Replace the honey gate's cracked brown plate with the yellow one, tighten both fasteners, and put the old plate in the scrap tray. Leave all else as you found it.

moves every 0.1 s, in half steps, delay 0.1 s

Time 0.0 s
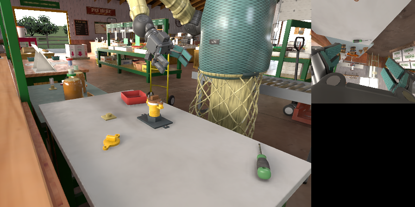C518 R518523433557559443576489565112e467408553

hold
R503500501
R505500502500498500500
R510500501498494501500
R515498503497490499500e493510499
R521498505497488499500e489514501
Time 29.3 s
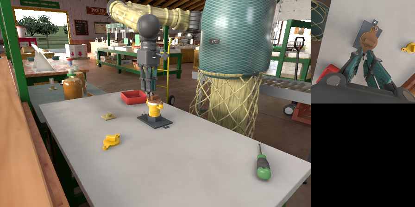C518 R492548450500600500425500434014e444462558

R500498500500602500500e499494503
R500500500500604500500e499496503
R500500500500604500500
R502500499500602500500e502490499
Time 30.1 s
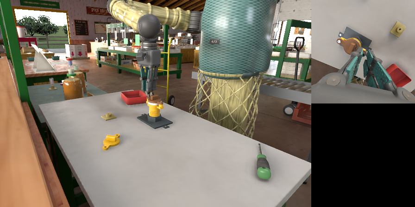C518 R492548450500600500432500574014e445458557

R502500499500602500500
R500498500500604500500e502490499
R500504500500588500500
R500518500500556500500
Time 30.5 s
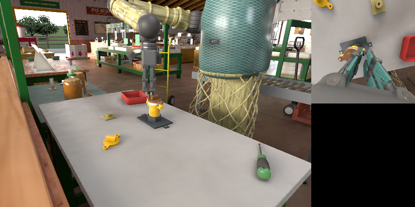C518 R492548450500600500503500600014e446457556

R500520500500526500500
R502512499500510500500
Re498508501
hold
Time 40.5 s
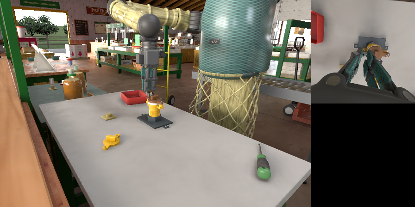C518 R492548450500600500532500405014e445461557

R500500500500602500500e499494503
R502498499500602500500
R503498501500604500500e502492499
R500498500500604500500e502494499
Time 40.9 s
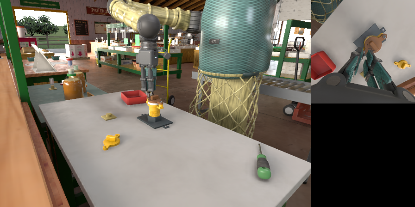C518 R492548450500600500457500410014e445459557

R500502500500604500500e499496503
R500500500500602500500
R502500499502602499500e503492496
R502498499502604499500
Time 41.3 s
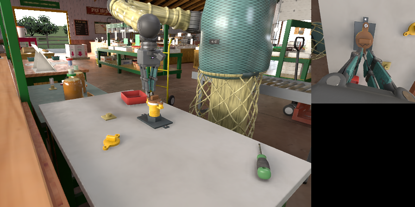C518 R492548450500600500406500465014e445457557

R500500500500604500500e502492499
R500498500500602500500e502492499
R501500502500604500500e503494496
R502500499500604500500
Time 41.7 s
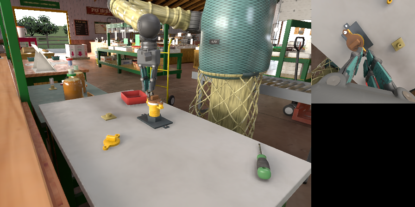C518 R492548450500600500409500541014e446456556

R502500499500602500500e502492499
R502498499500602500500
R500500500499602498500e504486498
R500498500499604498500e504486498
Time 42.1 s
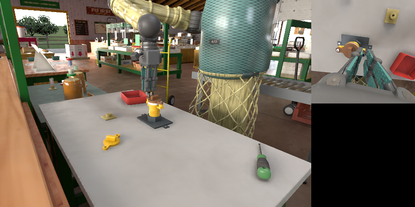C518 R492548450500600500463500593014e447453555

R500504500502590499500e502492499
R500516500500560500500
R500522500500530500500
R501514502
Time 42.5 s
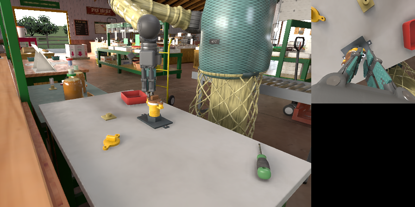C518 R492549450500600500525500597014e447451555

R502502499500502500500
hold
hold
hold
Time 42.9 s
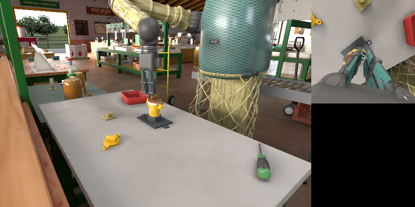C518 R492551450500600500530500595014e448451554

R501500502500456500500e496512505
R501500502500412500500e494518506
R500500500500396500500e496516502
R499500498498396501500e496512505
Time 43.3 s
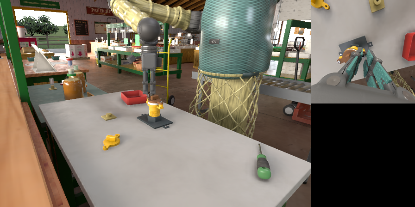C518 R492551450500600500488500599014e447454555

R500500500498396501500e496514505
R501500502500396500500
R501500502501394502500e498510501
R502500499501394502500
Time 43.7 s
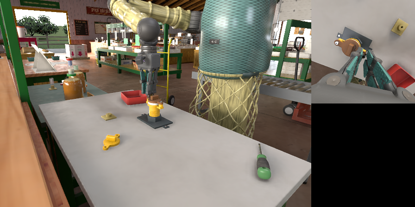C518 R492551450500600500422500563014e446456555

R502500499500394500500e498510501
R499498498498396501500e496514505
R500500500498396501500
R500500500500394500500e498508501
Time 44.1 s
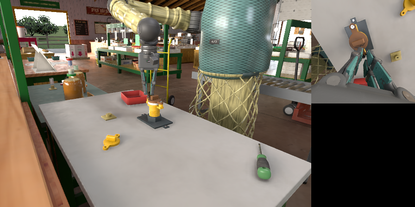C518 R492551450500600500401500488014e446458556

R502500499500396500500e498512501
R501500502500394500500e497510504
R501498502500394500500e497508504
R500498500498394501500e498510501
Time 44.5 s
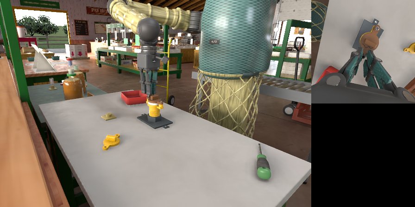C518 R492551450500600500438500421014e445460556

R502500499498396501500e497508504
R500500500500394500500e501508497
R500500500501394502500e501506497
R500500500498396501500e497506504
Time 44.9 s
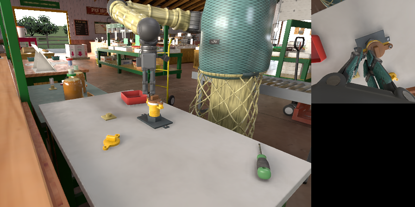C518 R492551450500600500512500401014e445462557

R502500499498396501500e497506504
R500500500500394500500e497506504
R500500500500394500500e501506497
R500498500500396500500e500504500
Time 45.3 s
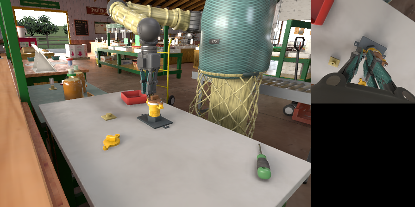C518 R492551450500600500579500438014e445463557

R501498502500394500500e500504500
R500498500500402500500e500504500
R502500499500438500500
hold
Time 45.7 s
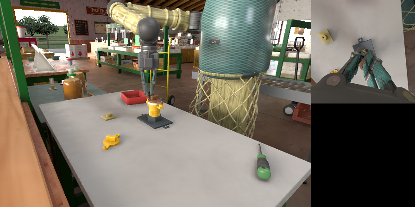C518 R492551450500600500600500506014e444464557

hold
R500500500
R501500502498504501506
R502504508498520501500e497504506
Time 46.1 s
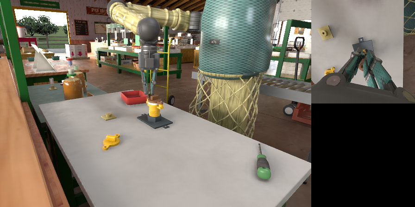C518 R492551450500600500600500510014e445464557

R503506514500538500500e497506506
R503508514500544500500e496504509
R502510512500538500500e498500505
R501506506500522500500e499500503
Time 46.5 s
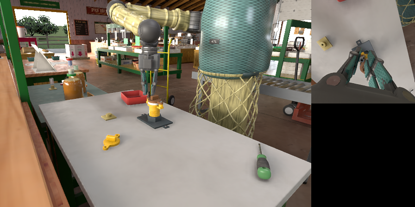C518 R493552453500600500599500484020e444464559

R501502502500508500490
hold
hold
R500500500500500500497
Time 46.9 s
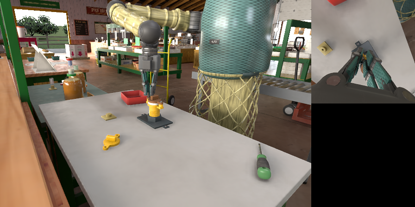C518 R493553453500600500597500477012e444465559

hold
R500500500500500500497
R500500500500498500497
R500498500500488500497
R498496501501478502497
R497494499501474502497e500498500
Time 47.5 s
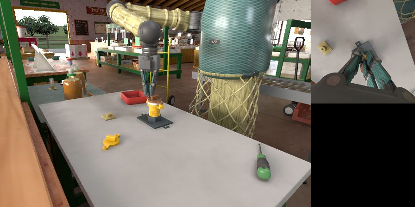C518 R493553453500600500598500481012e444464559

R497492499500472500497
R498494501500472500497
R498494501500474500497e500502500
R500496500500484500497
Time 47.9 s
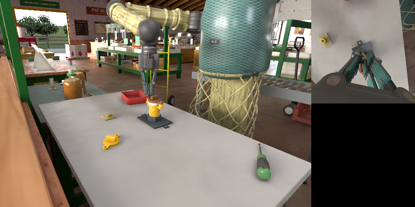C518 R492551453500600500600500501012e443464560

R500500500500494500497
R500500500500500500505
hold
R500498500
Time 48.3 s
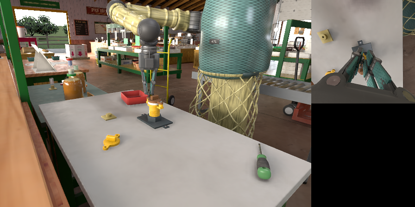C518 R492551453500600500600500508012e443464560

R500490500
R499482503
R500482516
R498492533
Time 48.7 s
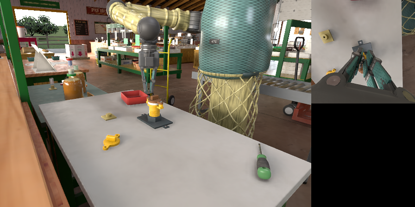C518 R492549454500600500600500508012e443463560

R493516554e484510545
R492542566e479524557
R494568560e484532545
R496582543e488540529
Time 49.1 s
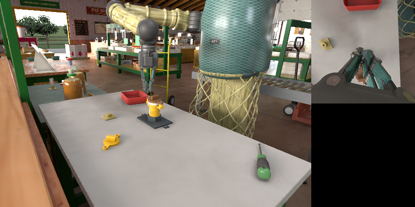C518 R491552464500600499600500508012e440464569

R498582526e496544509
R499572514e496536500
R499560507e500532496
R499542503e502522495
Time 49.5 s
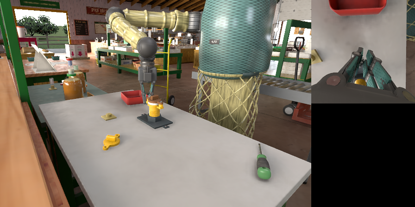C518 R490570471500600500600500508012e439473573

R500524500
R503510501
R500498500
hold
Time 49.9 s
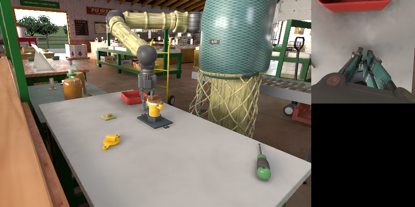C518 R490576471500600500600500508012e439476572

R500500500
R500504500
R500508500
R500510500
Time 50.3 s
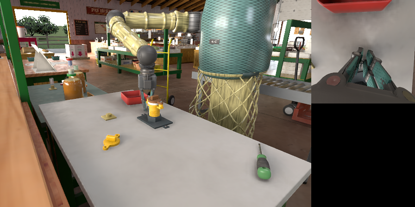C518 R490576471500600500600500508012e439476572

R502508499
R500500500
hold
hold
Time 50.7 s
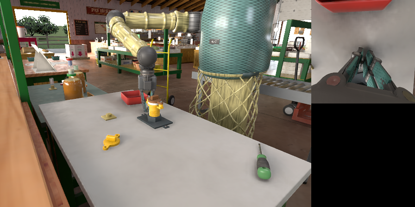C518 R490577471500600500600500508012e439476572

R502500499
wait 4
R500498500500500500512
hold
hold
